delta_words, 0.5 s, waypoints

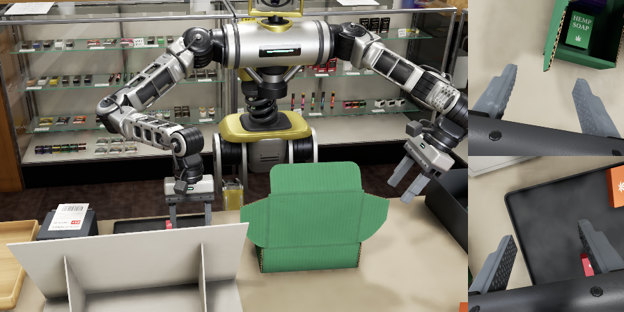R -98 724 1002, 3 98 -17, -99 0 -12, 66. L 367 600 975, -50 87 -6, -12 0 99, 60. Base. Camera 818, 0 47 88, 100 0 0

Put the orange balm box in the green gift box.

R left 117 down 21 near 13 ccw 1 L right 0 B500500500
